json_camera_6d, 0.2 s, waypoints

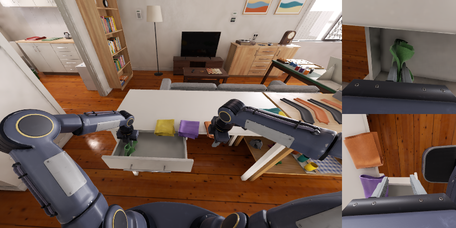R 213 125 574, 2 60 80, -5 80 -60, 56. L -259 188 718, -13 74 66, 99 13 5, 9. Base. Camera 1428, 0 -75 -66
{"right": {"position": [0.213, 0.125, 0.574], "rotation": [0.999, 0.032, -0.043, -0.052, 0.798, -0.600], "gripper": 0.056}, "left": {"position": [-0.259, 0.188, 0.718], "rotation": [0.046, -0.663, 0.748, 0.990, 0.130, 0.054], "gripper": 0.009}, "base": [0.000, 0.000, 0.000]}

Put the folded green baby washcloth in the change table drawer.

{"right": {"position": [0.213, 0.125, 0.574], "rotation": [0.999, 0.032, -0.043, -0.052, 0.798, -0.601], "gripper": 0.056}, "left": {"position": [-0.245, 0.195, 0.723], "rotation": [0.037, -0.662, 0.749, 0.977, 0.182, 0.112], "gripper": 0.005}, "base": [0.000, 0.000, 0.000]}
